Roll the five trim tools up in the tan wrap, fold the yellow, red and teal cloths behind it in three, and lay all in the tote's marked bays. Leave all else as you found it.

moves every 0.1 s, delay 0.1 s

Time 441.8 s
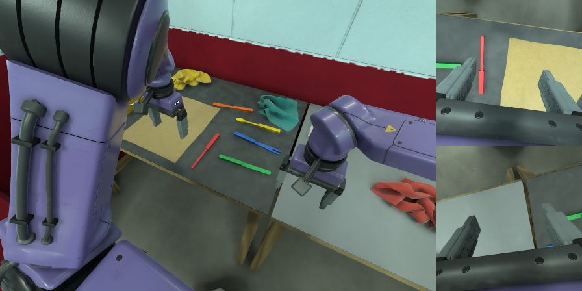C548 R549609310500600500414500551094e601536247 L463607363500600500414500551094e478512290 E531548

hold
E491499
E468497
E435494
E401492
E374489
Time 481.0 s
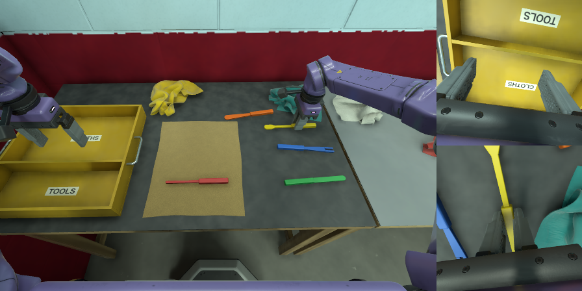C554 R572640372500600500495500600017e601560298 L401604326500600500400500500094e452510273 E500554

hold
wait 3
R498490499
R496481498
R493472497
R490470495
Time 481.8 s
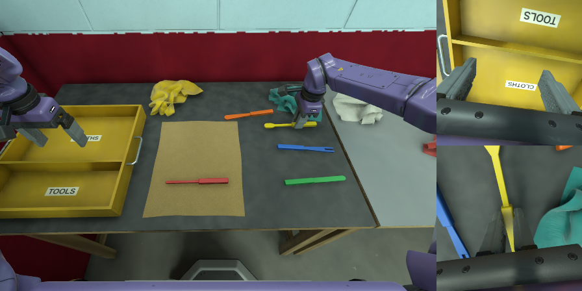C554 R571637372500600500495500600017e601559297 L401604326500600500400500500094e452510273 E500554

R486477493
R481487490
R475495486
R468498481
R461499477
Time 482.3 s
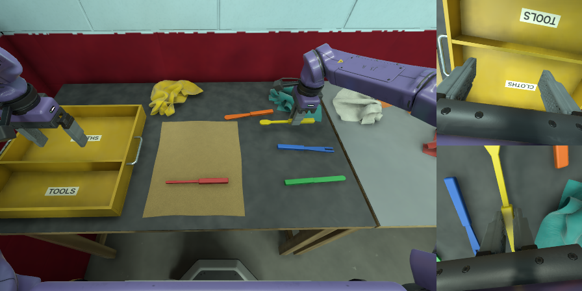C554 R564630369500600500495500600017e601554296 L401604326500600500400500500094e452510273 E500554

R455499472
R450500468500501501500
R446500465
R442500462
R439500461500501500500
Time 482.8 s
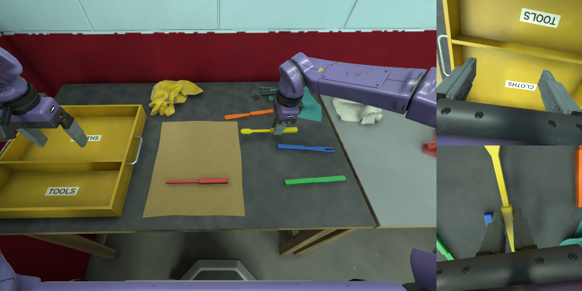C554 R546630357500600500496500600017e600552296 L401604326500600500400500500094e452510273 E500554

R438500459
R437500459
R438500458
R438500459499501501500
R441500460
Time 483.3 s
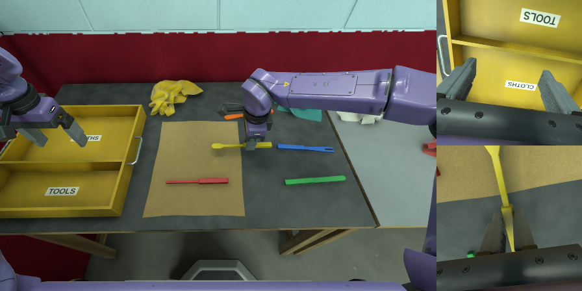C554 R522630342501600500497500600017e592549300 L401604326500600500400500500094e452510273 E500554

R443499462
R447500465500501500500
R451500468
R457500472
R464500476
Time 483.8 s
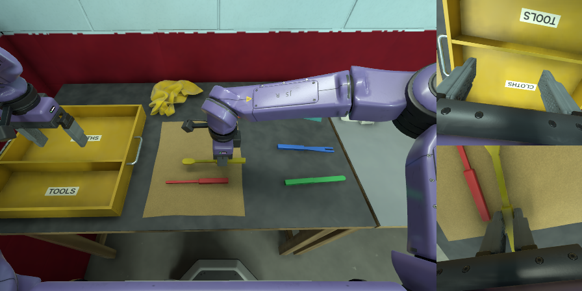C554 R501630328501600500498500600017e579548304 L401604326500600500400500500094e452510273 E500554

R472500482
R479500486
R486504491
R491508495
R495513498
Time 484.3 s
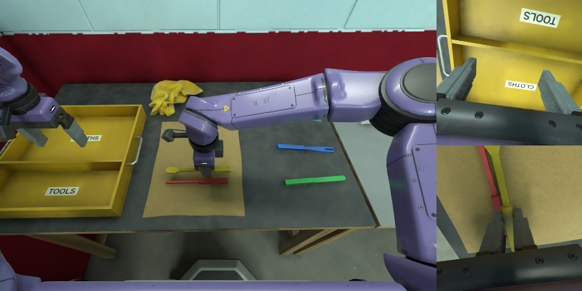C554 R491630321501600500498500600017e570549306 L401604326500600500400500500094e452510273 E500554

R497517499
R498518499
R499516499500500500505
R499510499
R499505499500500500510
